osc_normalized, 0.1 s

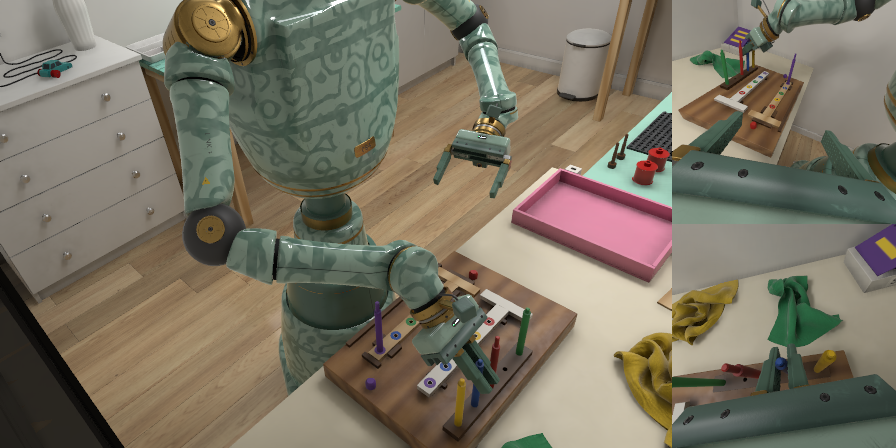R 576 -209 885, 71 3 -71, 4 -100 0, 11. L 302 129 945, 22 -89 -39, -97 -24 0, 110. Base. Camera 799 -661 1588, -59 51 -62, 70 71 -9

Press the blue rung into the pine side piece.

[-0.001, -0.003, 0.043, 0.000, 0.000, 0.000, 1.00, 0.000, 0.000, 0.000, 0.000, 0.000, 0.000, -1.00, 0.000, 0.000, 0.000]
